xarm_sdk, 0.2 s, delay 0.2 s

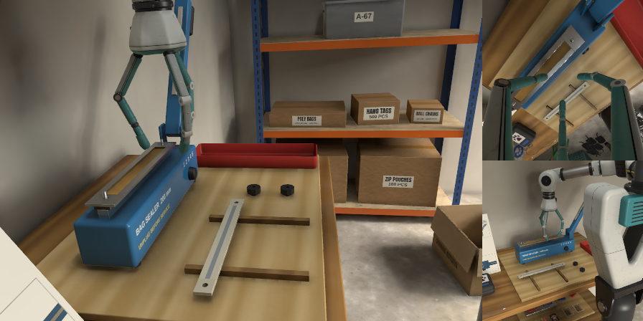R 581 -32 151, -1 0 -100, -97 -25 1, 71, tips 0 -42 199, 36 21 199, -36 21 199. Base. Camera 351 551 349, 18 -91 -36, -98 -17 -6
arm.set_servo_cartesian([581.1, -32.2, 151.4, 179.5, 0.2, -75.5])
arm.set_gripper_position(346)
arm.move_thumb(0.0, -42.3, 199.2)
arm.move_index(36.4, 20.7, 199.3)
arm.move_middle(-36.3, 20.9, 199.2)
base.move(0.0, 0.0, 0.0)

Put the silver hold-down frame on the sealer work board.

arm.set_servo_cartesian([623.3, -1.5, 138.3, 180.0, 0.2, -89.7])
arm.set_gripper_position(345)
arm.move_thumb(0.0, -42.2, 199.6)
arm.move_index(36.6, 20.9, 199.3)
arm.move_middle(-35.9, 20.5, 199.4)
base.move(0.1, -0.1, 0.0)
